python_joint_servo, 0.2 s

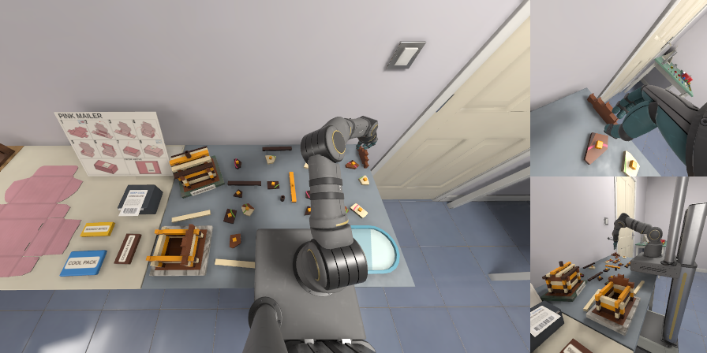R joints -10 62 -56 81 41 28 35, 564 -293 117, 16 4 -99, 25 -97 0, 22, tips 13 22 105, 17 57 105, 4 56 105. Torso joints 587. Base. Head 0 58. Camera 9 159 744, 53 0 -85, 0 -100 0
arm.servo_j([-0.183, 1.089, -0.974, 1.411, 0.715, 0.496, 0.604])
arm.gripper.move(0.022)
arm.move_thumb(0.013, 0.022, 0.105)
arm.move_index(0.017, 0.057, 0.105)
arm.move_middle(0.004, 0.056, 0.105)
torso.move(0.587)
base.move(0.000, 0.000, 0.000)
head.move(0.000, 1.014)

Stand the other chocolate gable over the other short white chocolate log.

arm.servo_j([-0.062, 1.267, -1.058, 1.133, 0.708, 0.665, 0.839])
arm.move_thumb(0.013, 0.023, 0.105)
